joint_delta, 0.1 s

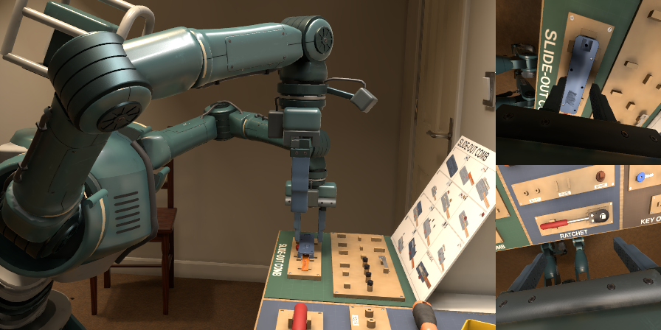R joints 144 39 -117 95 -50 98 -132, 414 -201 251, 0 0 -100, 0 -100 0, 110. L joints 114 57 -113 105 102 -85 -46, 447 282 45, 0 1 -100, 100 -2 0, 40. Torso joints 256. Base. Camera 403 -1007 432, -7 98 -18, 100 8 2

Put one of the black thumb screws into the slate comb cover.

R499499500498500500499500 L517441484442535508674500 B500500500
